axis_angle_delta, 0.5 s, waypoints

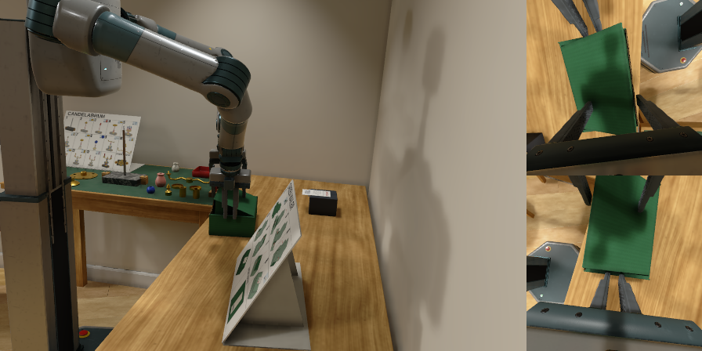R 486 76 85, 1 25 -97, 100 -4 0, 20. L 468 242 105, 6 -1 -100, -100 5 -6, 102. Base. Camera 570 -1349 610, 1 97 -26, 100 0 6

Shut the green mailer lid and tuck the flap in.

right position: 0.0 0.0 -0.6; rotation: -0.92 -0.38 -0.05 0.6
left position: -1.3 0.1 -1.3; rotation: 0.03 0.98 0.17 3.3; gripper: 11.2
base: 0.0 0.0 0.0
